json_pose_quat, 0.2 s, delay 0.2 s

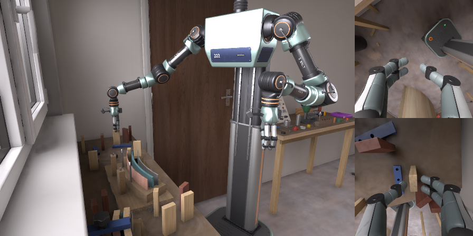R 437 -618 908, -1 0 -100, -54 -84 1, 28, tips 0 -23 146, 12 22 147, -12 22 147. L 305 298 1018, 0 0 -100, -75 -66 1, 23, tips 0 21 145, 12 -19 146, -12 -19 146. Base. Camera 1084 635 1320, -67 -70 -25, -72 69 -1
{"right": {"position": [0.437, -0.618, 0.908], "rotation": [0.002, 0.959, -0.284, -0.004], "gripper": 0.028, "thumb": [0.000, -0.023, 0.146], "index": [0.012, 0.022, 0.147], "middle": [-0.012, 0.022, 0.147]}, "left": {"position": [0.305, 0.298, 1.018], "rotation": [0.003, 0.912, -0.411, -0.001], "gripper": 0.023, "thumb": [0.000, 0.021, 0.145], "index": [0.012, -0.019, 0.146], "middle": [-0.012, -0.019, 0.146]}, "base": [0.000, 0.000, 0.000]}

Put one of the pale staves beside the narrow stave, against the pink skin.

{"right": {"position": [0.437, -0.618, 0.900], "rotation": [0.003, 0.959, -0.284, -0.003], "gripper": 0.023, "thumb": [0.000, -0.021, 0.145], "index": [0.012, 0.020, 0.146], "middle": [-0.012, 0.020, 0.146]}, "left": {"gripper": 0.024, "thumb": [0.000, 0.022, 0.145]}}
